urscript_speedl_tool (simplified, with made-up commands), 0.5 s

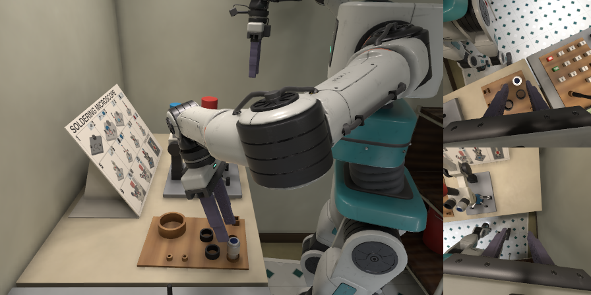R 122 217 1081, 0 100 -1, 24 1 97, 58. L 23 445 518, 33 94 -9, -27 0 -96, 48. Base. Camera 535, 1 43 90, 100 -3 0

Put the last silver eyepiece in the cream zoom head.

right: speedl(in_tool([0.000, 0.000, 0.000, 0.00, 0.00, 0.00]), a=5)
right: rq_move(140)
left: speedl(in_tool([0.000, 0.001, 0.017, 0.00, 0.00, 0.00]), a=5)
left: rq_move(159)
set_base([0.000, 0.000, 0.000])
